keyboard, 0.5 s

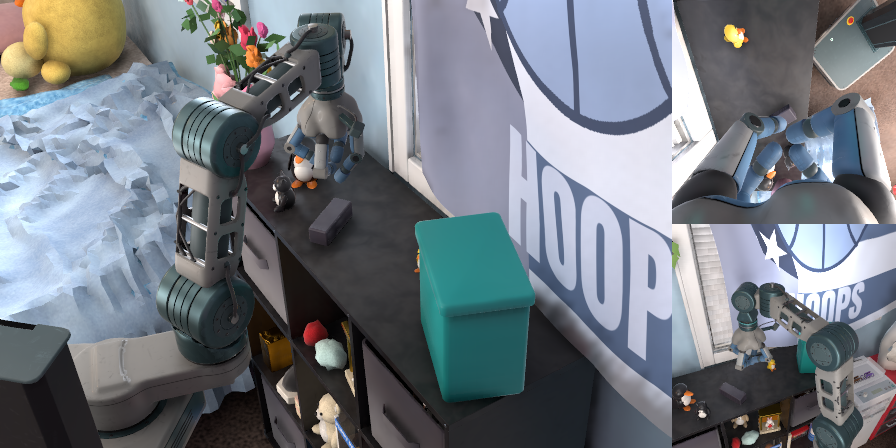R -67 872 1325, 0 100 0, -96 0 27, 12, tips 0 -9 158, 17 0 128, 0 22 130, -17 0 128. Camera 1051, -4 60 80, 100 7 0

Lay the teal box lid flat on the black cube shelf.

> z53 thumb 0 -36 5 index -11 0 -3 middle 0 8 7 ring 11 0 -3
